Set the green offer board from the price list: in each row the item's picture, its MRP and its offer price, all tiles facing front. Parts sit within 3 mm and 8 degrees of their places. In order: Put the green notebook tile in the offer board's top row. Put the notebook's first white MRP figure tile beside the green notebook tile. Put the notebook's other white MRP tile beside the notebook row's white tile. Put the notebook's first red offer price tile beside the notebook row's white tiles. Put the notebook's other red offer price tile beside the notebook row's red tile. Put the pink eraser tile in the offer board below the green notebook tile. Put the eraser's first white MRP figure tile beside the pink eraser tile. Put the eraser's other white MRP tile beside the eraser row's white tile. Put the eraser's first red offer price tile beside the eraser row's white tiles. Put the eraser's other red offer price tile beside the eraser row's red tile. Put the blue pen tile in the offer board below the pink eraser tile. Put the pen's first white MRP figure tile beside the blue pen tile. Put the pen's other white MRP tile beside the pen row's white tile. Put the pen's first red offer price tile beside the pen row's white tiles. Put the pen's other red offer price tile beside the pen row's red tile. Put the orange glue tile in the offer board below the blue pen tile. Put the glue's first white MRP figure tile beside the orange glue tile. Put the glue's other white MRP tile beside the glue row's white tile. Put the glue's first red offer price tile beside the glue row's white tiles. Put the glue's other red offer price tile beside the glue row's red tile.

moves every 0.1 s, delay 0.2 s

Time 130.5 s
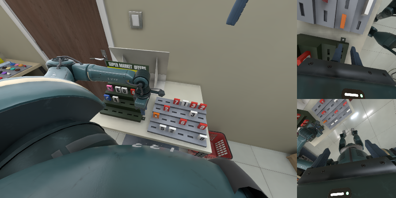C547 R537510278501600500581499441110e578473218 L495617325500600500475500403027e420557333 E537547

L540505475
L534506479
L526508484499501500500
L515509491
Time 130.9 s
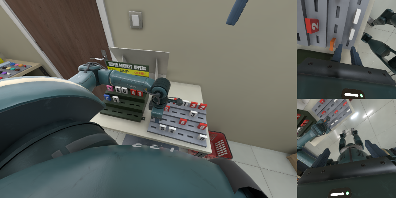C547 R537510278501600500581499441110e578473218 L512620314500600500474500403027e440565337 E537547

L506509496
hold
hold
L500500500
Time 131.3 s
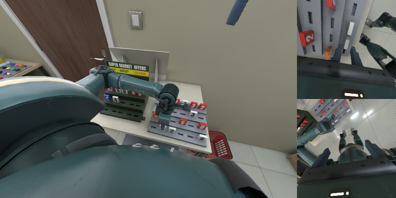C547 R537510278501600500581499441110e577473218 L516623312500600499473499404027e445568337 E537547

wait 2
L501508500
L501515500
L501519500
L500518500
